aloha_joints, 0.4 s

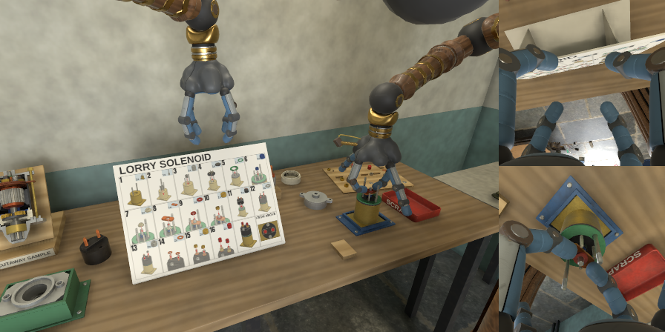R joints 28 80 -120 128 -118 74 16, 410 -27 114, 0 0 -100, 1 -100 0, 24, tips 0 -22 162, 139 0 163, 0 22 163, -140 0 163. L joints 81 98 -98 125 -88 79 -14, 518 425 329, -1 0 -100, 54 -84 0, 86, tips 0 52 179, 53 0 179, 0 -53 179, -53 0 179. Torso joints 456. Base. Camera -191 553 569, 86 -28 -43, -32 -95 -3
[1.409, 1.711, -1.706, 2.181, -1.531, 1.381, -0.239, 0.44, 0.000, 0.052, 0.179, 0.053, 0.000, 0.179, 0.000, -0.053, 0.179, -0.053, 0.000, 0.179, 0.490, 1.388, -2.096, 2.228, -2.055, 1.286, 0.272, 0.12, 0.000, -0.022, 0.162, 0.139, 0.000, 0.163, 0.000, 0.022, 0.163, -0.140, 0.000, 0.163, 0.456, 0.000, 0.000, 0.000]

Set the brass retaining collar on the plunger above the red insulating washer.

[1.410, 1.711, -1.706, 2.182, -1.531, 1.381, -0.239, 0.44, 0.000, 0.052, 0.179, 0.053, 0.000, 0.179, 0.000, -0.053, 0.179, -0.053, 0.000, 0.179, 0.494, 1.414, -2.065, 2.254, -2.021, 1.302, 0.276, 0.13, 0.000, -0.022, 0.162, 0.146, 0.000, 0.158, 0.000, 0.022, 0.163, -0.145, 0.000, 0.158, 0.456, 0.000, 0.000, 0.000]
